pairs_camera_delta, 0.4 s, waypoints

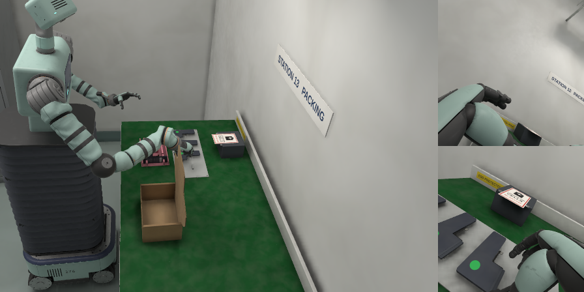R -161 39 1734, -17 54 82, 97 -4 23, 36, tips 13 6 104, 13 73 105, 5 37 62. L -453 -224 1946, 58 51 -64, -77 60 -23, 81, tips 13 10 103, 18 -89 104, 3 -89 105. Base. Camera 1123, 11 -80 -59

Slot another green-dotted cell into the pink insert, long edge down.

R: position x=-5 y=+14 z=+21 thumb thumb_x=+0 thumb_y=-1 thumb_z=+0 index index_x=+0 index_y=+0 index_z=+0 middle middle_x=+0 middle_y=+0 middle_z=-1 | L: position x=+0 y=+0 z=+0 rotation rx=+0.1 ry=+0.0 rz=+0.0
